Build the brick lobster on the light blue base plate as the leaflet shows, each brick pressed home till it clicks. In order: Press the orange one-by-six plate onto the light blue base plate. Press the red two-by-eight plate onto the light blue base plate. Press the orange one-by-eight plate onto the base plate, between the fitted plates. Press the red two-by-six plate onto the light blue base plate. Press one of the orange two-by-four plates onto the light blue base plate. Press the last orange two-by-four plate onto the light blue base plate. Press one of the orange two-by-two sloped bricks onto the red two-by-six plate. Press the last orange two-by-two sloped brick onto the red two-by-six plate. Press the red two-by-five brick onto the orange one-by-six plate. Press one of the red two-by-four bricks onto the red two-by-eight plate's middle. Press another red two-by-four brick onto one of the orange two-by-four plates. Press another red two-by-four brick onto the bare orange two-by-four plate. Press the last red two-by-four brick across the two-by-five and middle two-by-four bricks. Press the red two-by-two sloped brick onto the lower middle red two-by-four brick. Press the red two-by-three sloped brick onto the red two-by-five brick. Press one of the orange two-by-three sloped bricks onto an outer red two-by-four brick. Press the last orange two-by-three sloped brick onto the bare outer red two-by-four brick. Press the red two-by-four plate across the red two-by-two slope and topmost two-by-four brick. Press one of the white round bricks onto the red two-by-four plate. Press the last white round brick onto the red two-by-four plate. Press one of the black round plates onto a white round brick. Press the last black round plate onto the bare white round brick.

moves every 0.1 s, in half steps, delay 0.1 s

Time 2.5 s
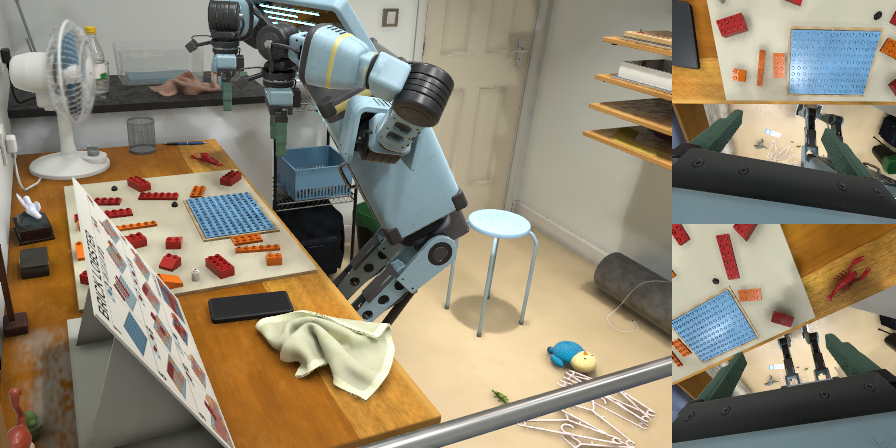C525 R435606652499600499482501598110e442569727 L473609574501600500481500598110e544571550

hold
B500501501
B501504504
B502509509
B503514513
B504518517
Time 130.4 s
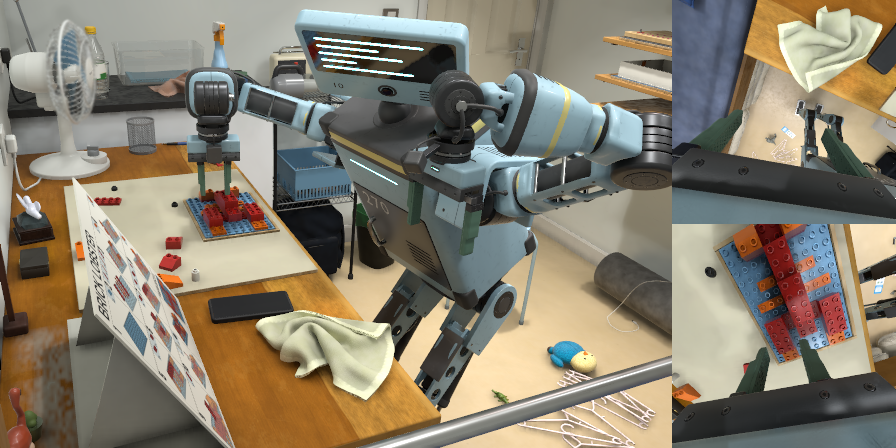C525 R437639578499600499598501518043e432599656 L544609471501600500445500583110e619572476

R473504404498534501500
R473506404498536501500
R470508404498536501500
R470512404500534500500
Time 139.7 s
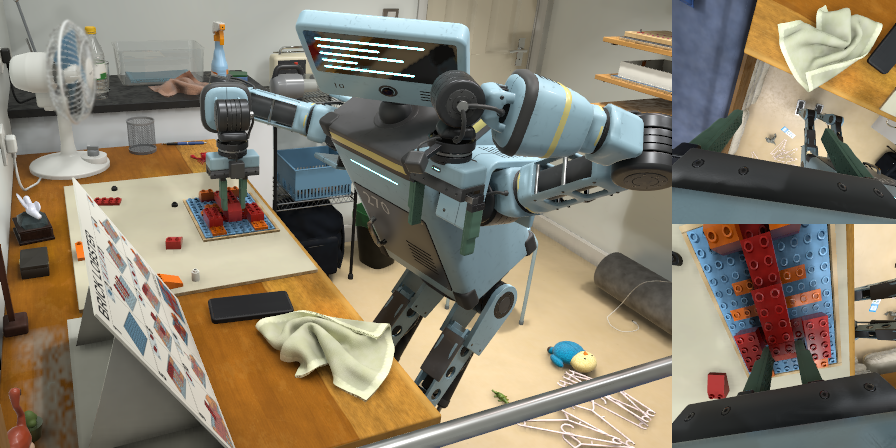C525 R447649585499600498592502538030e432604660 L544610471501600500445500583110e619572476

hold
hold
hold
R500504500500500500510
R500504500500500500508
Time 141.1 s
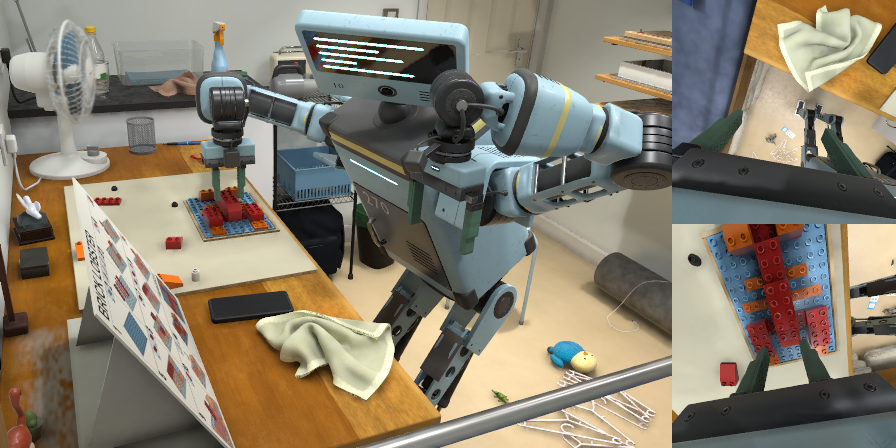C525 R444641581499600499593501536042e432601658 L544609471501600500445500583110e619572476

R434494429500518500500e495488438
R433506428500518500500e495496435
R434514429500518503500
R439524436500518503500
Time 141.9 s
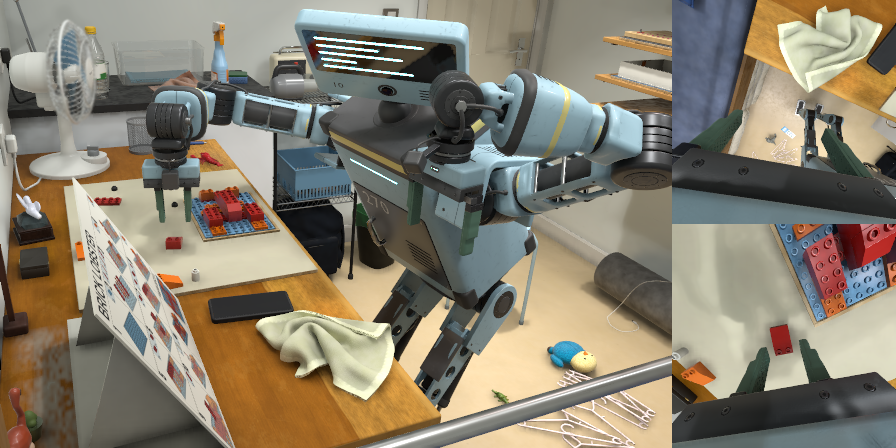C525 R420646556500600500599500513042e430601632 L544609471501600500445500583110e619572476

R498522497
R500512500
hold
hold
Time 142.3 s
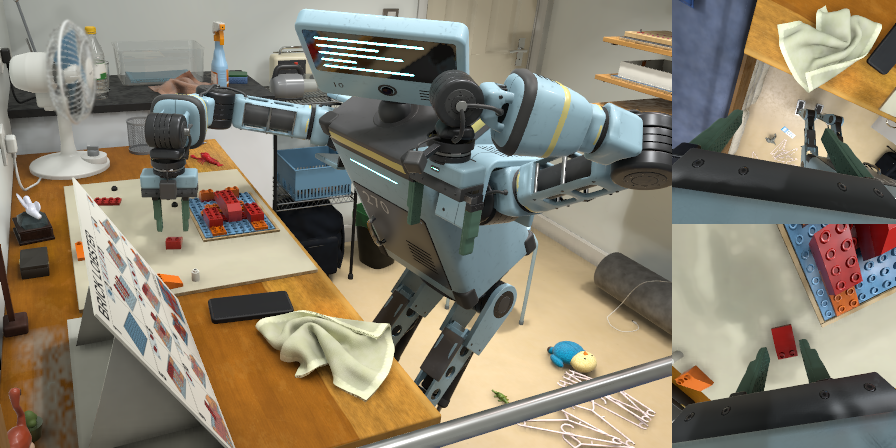C525 R419650555499600499599501512042e430604631 L544609471501600500445500583110e619572476

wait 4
R502508499
R502518499
R502530499
R500532500
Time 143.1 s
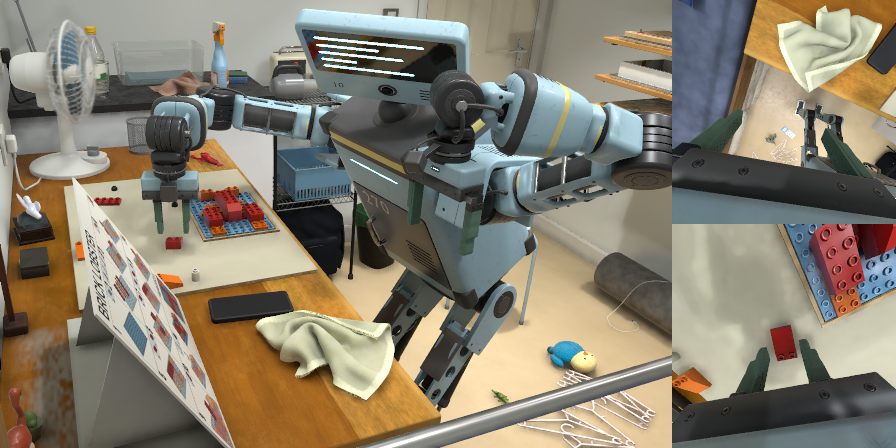C525 R419652555499600499599501513042e429605631 L544609471501600500445500583110e619572476

R500524500
R500512500
hold
hold
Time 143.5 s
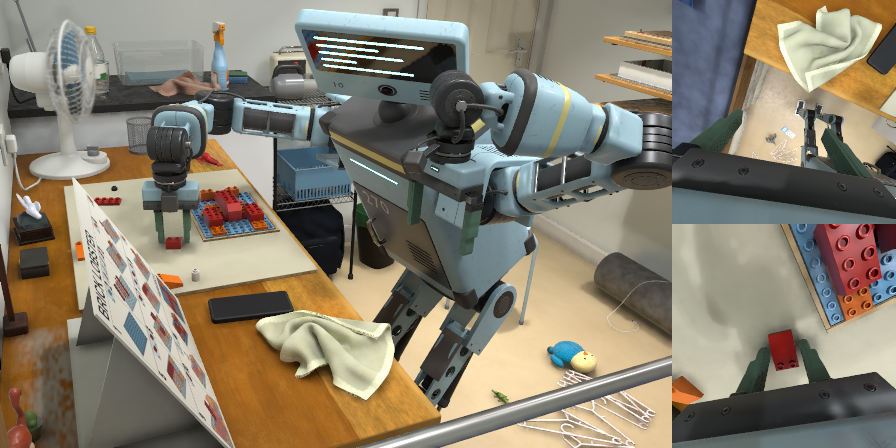C525 R419657555499600499599501513042e429607632 L544609471501600500445500583110e619572476

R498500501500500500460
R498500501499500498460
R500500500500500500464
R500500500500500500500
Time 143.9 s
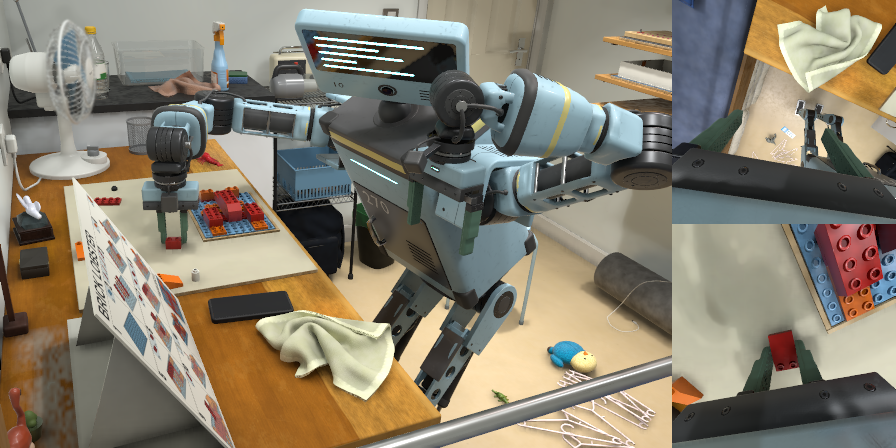C525 R419657555499600499599501513031e429607632 L544609471501600500445500583110e619572476

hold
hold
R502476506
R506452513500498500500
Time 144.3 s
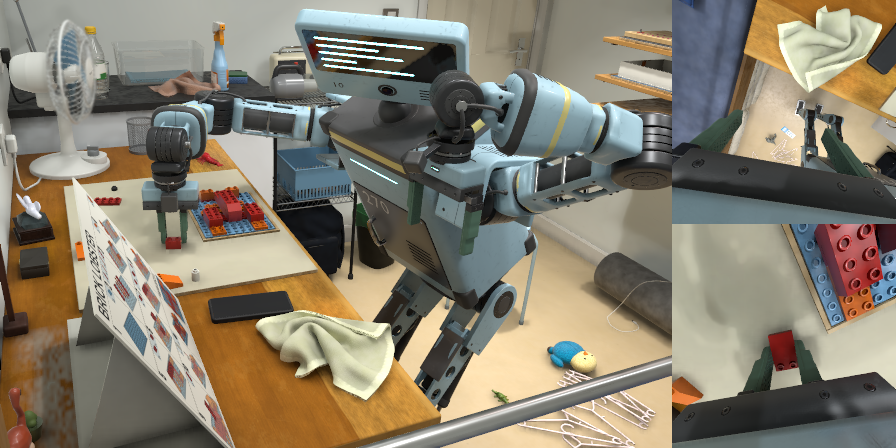C525 R419657555499600499599501513030e429607632 L544609471501600500445500583110e619572476

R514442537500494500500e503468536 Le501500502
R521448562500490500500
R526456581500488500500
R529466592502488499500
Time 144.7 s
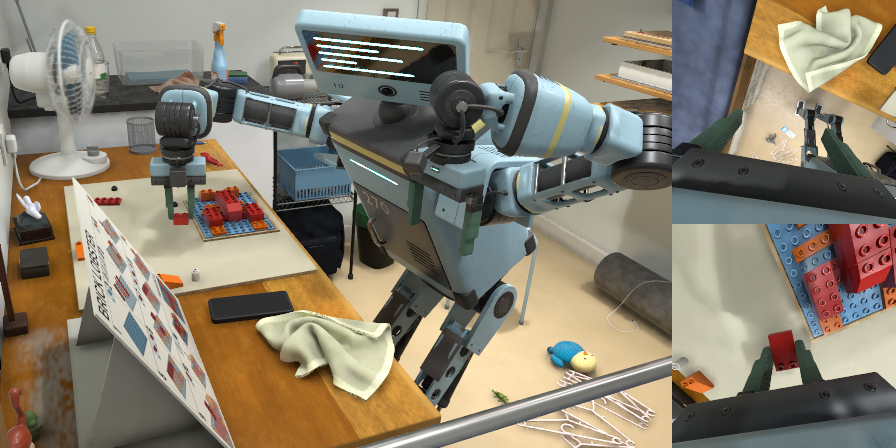C525 R423645565499600499598502518031e429602640 L544609471501600500445500583110e619572476

R530476596502486499500
R531482595502486499500
R533486596502486499500
R531492595502486499500
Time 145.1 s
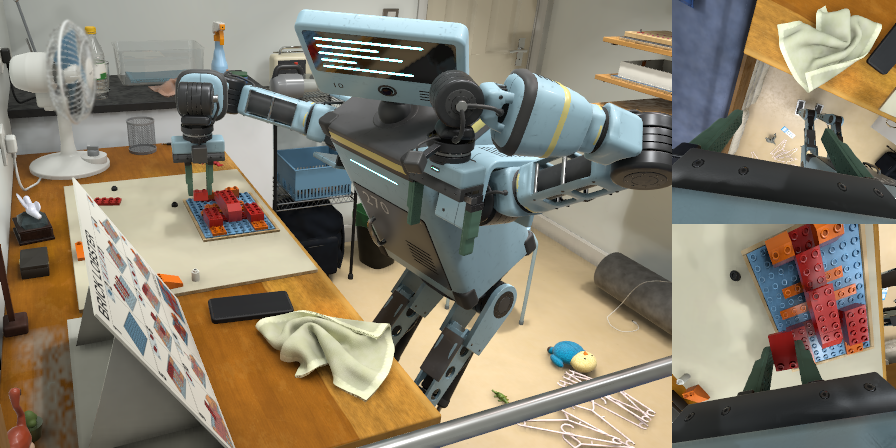C525 R430640586499600499596502528030e432601659 L544609471501600500445500583110e619572476

R529496592500486497500e532508589
R527498583500488497500
R522502564502490499500
R513508543
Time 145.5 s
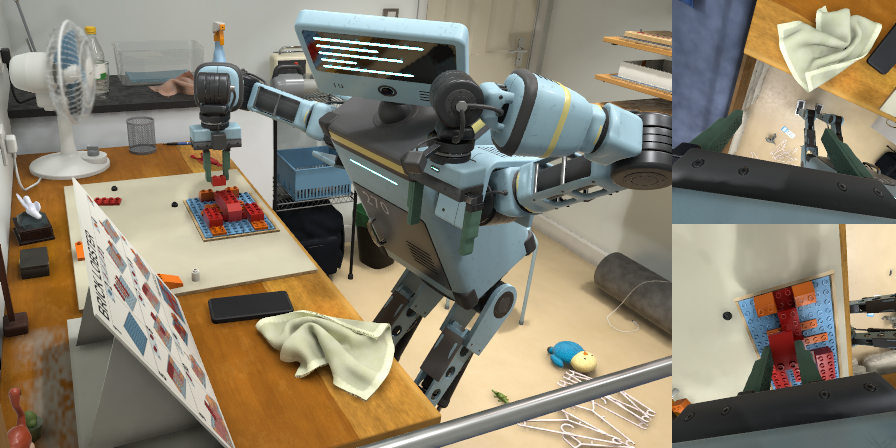C525 R436639605499600499593501537030e438604678 L544609471501600500445500583110e619572476

R506514521500498500500
R502518506500498500500
R500512500
hold
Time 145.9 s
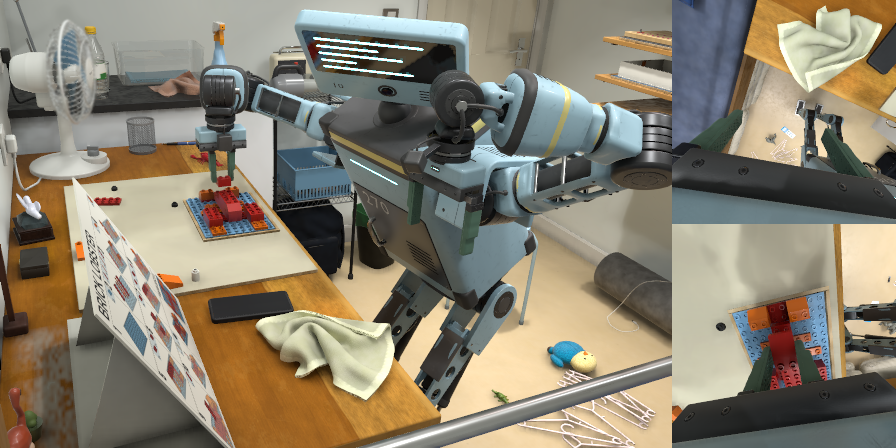C525 R437642609499600499592501539030e441606683 L544609471501600500445500583110e619572476

R500500500
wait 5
R498506501
R497512502
R498516501500502500500
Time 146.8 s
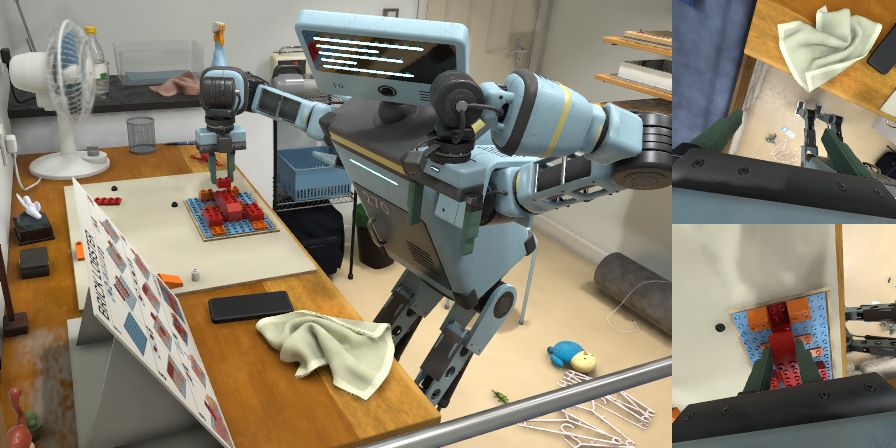C525 R437643609499600499592501539030e441606684 L544609471501600500445500583110e619572476

R500518500
R502516499
R502514499
R500510497
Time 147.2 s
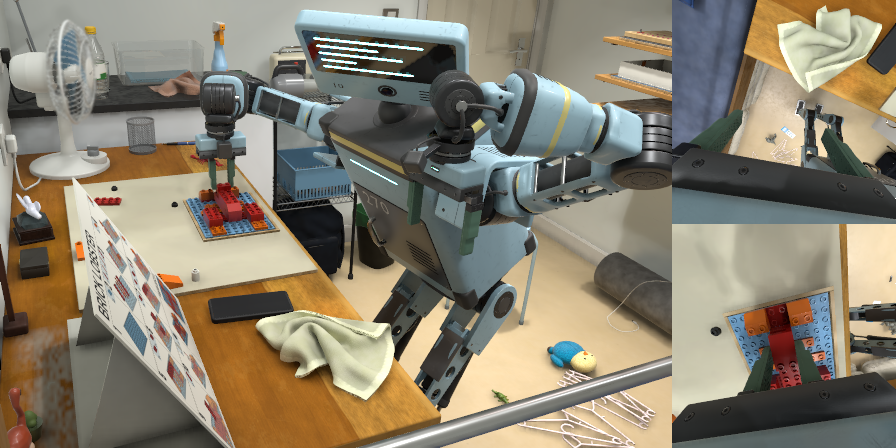C525 R437647609499600499592501538030e441608684 L544609471501600500445500583110e619572476

R500508497
R500508500
R500508500
R500512500
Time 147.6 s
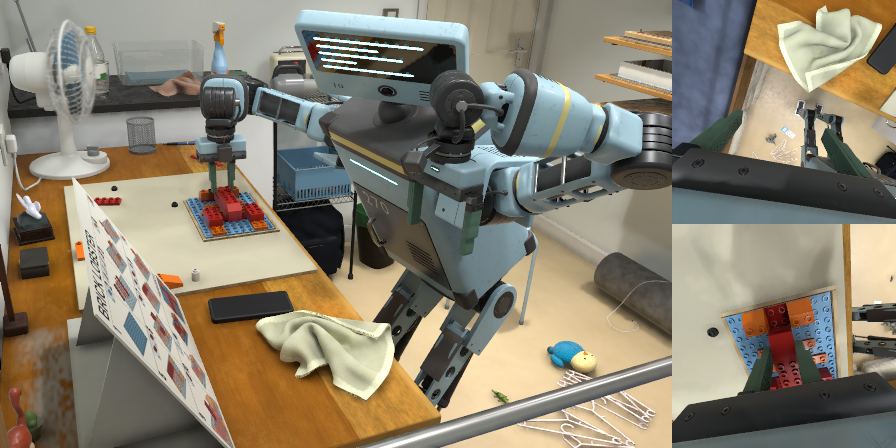C525 R437649608499600499592501538030e441608684 L544609471501600500445500583110e619572476

R500520500
R500526500
R500530500
hold
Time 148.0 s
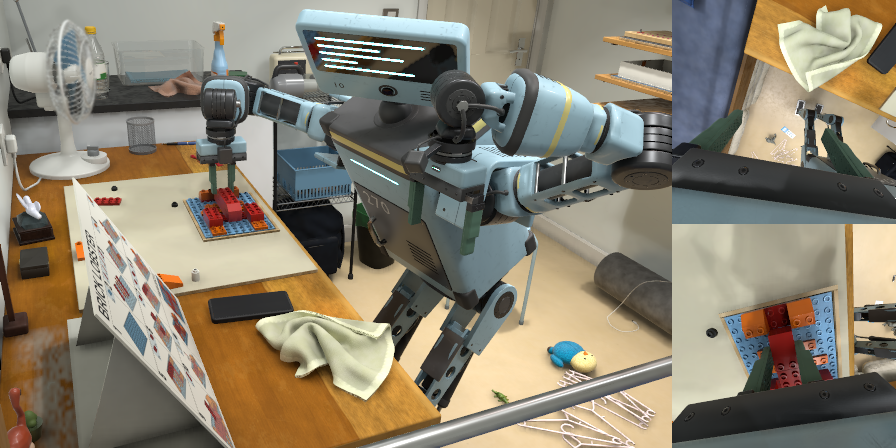C525 R437650608498600499592502538030e441609684 L544609471501600500445500583110e619572476

hold
R500516500
R500506500
R500504500
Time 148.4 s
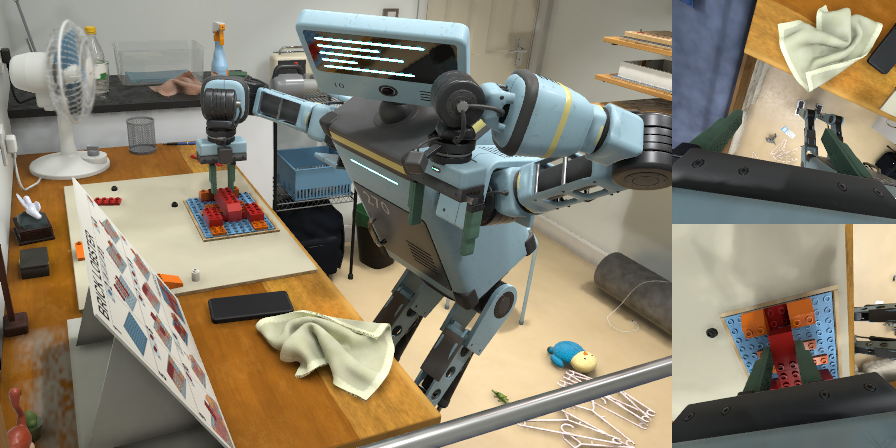C525 R437650608498600499592502538030e441609684 L544610471501600500445500583110e619572476

hold
hold
R500504500500500500510
R500504500500500500508
hold
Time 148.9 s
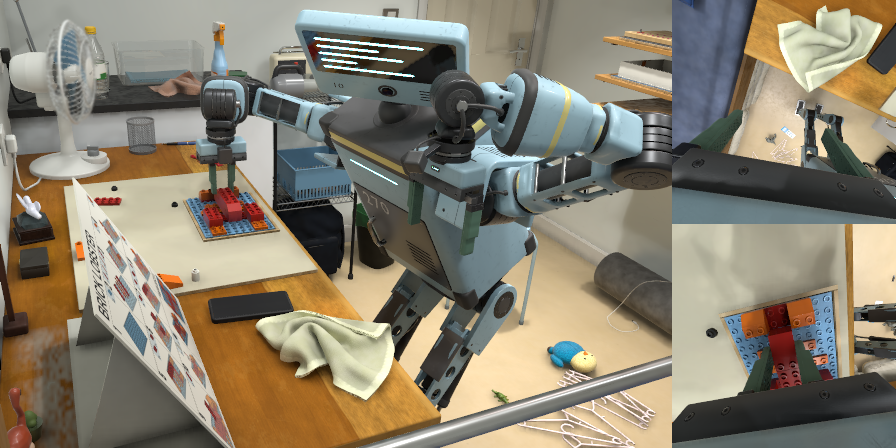C525 R437650608498600499592502538033e441609684 L544609471501600500445500583110e619572476

hold
hold
hold
R500480500
R500458500
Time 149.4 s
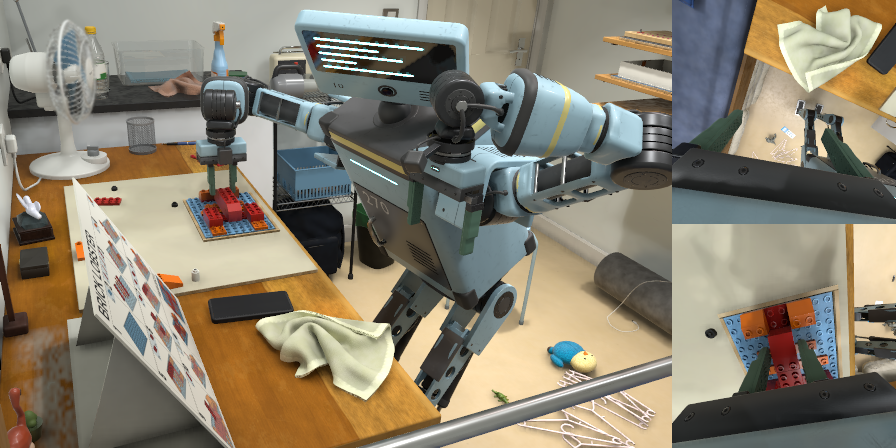C525 R437650608499600499592502538038e441609684 L544609471501600500445500583110e619572476

R500450500e499478493
R500456500e499478493
R500472500
hold
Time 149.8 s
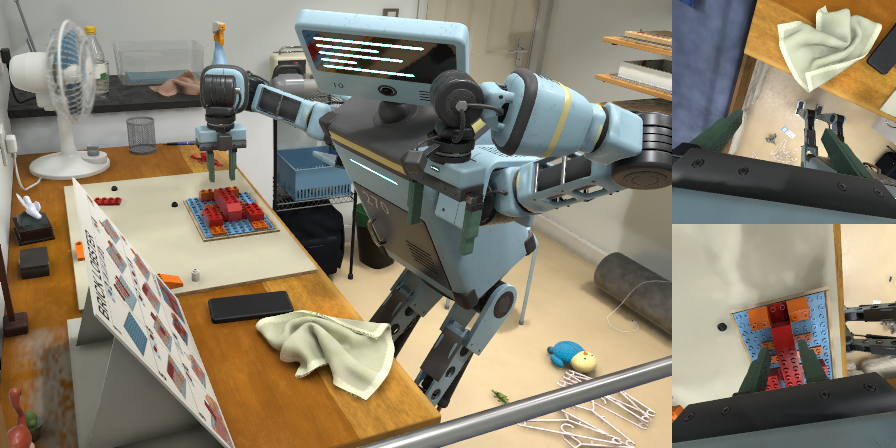C525 R437641609498600499592502538038e441605683 L544609471501600500445500583110e619572476

hold
hold
B499499503
B497495510
R500500500 B495489520
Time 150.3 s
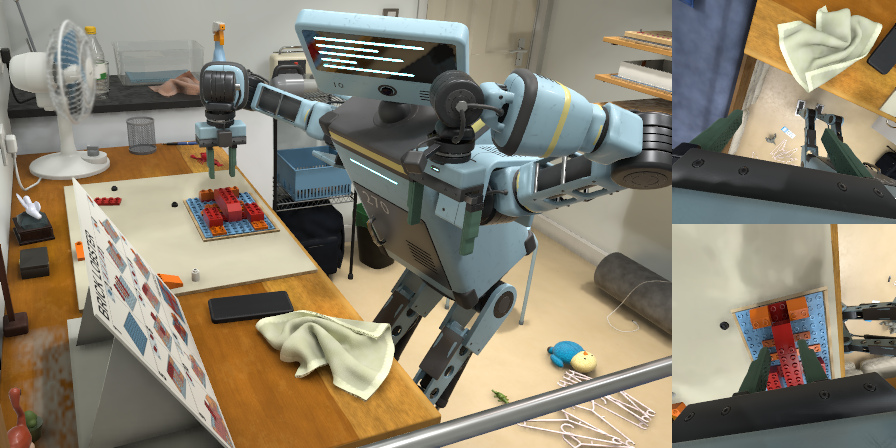C525 R437640608499600499592502538038e441605683 L544609471501600500445500583110e619572476

B492482531
B489476540
B488472548
B486469555
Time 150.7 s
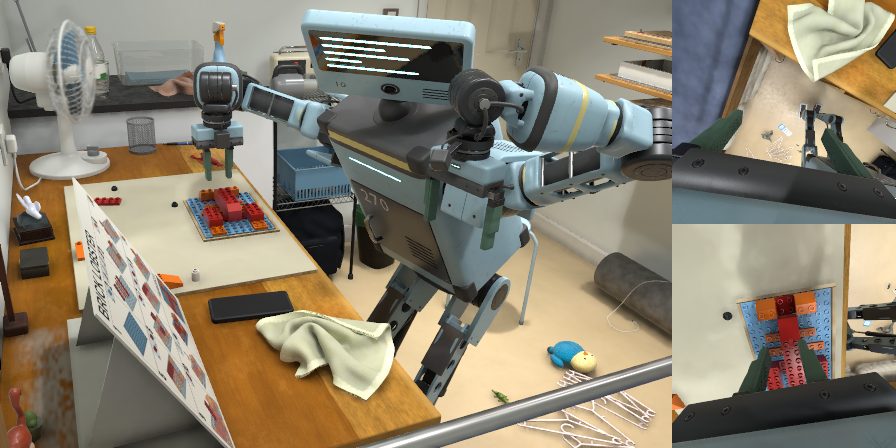C525 R435640605499600499589502546038e433605680 L554610477501600500438500578110e628572489

B485466560
B485464563
B485463564
B485464563
